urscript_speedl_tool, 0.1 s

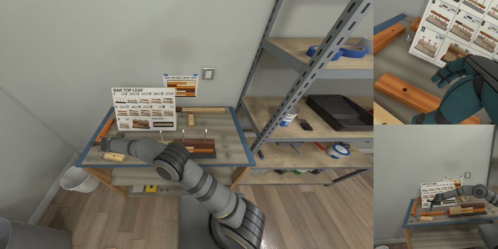R -390 590 404, -41 91 4, 9 0 100, 54, tips 12 6 105, 18 72 105, 4 73 105. Base. Head 0 47. Camera 712, 0 73 68, 100 0 0

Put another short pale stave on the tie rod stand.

speedl(in_tool([-0.004, -0.058, 0.138, -0.01, 0.02, 0.00]), a=5)
rq_move(82)
set_thumb([0.000, 0.000, 0.000])
set_index([0.000, 0.000, 0.000])
set_middle([0.000, 0.000, 0.000])
set_base([0.000, 0.000, 0.00])
set_head([0.00, 0.00])
